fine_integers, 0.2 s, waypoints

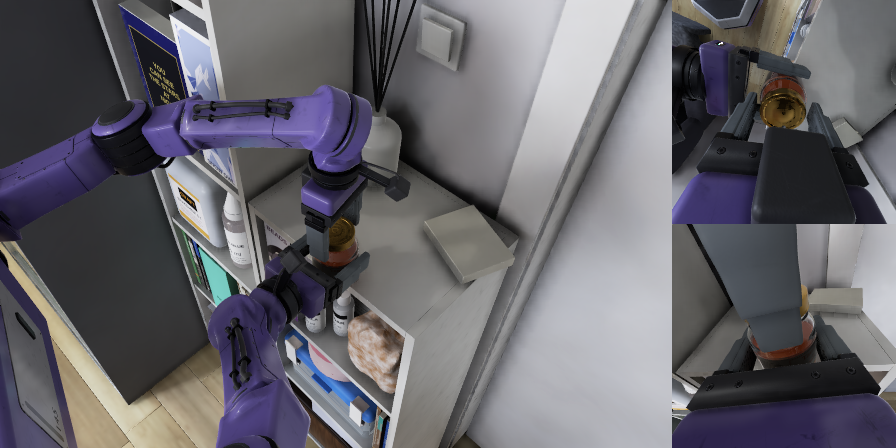R 577 3 69, 92 37 -14, 37 -93 0, 75. L 565 -1 118, -1 0 -100, 88 47 -1, 73. Camera 311 -474 772, 31 57 -76, 88 -48 0
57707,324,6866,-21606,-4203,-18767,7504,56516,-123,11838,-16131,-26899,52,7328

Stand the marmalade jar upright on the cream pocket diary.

60894,-256,7764,-21601,-4212,-18778,6504,54427,2539,17401,-16146,-26914,45,7328
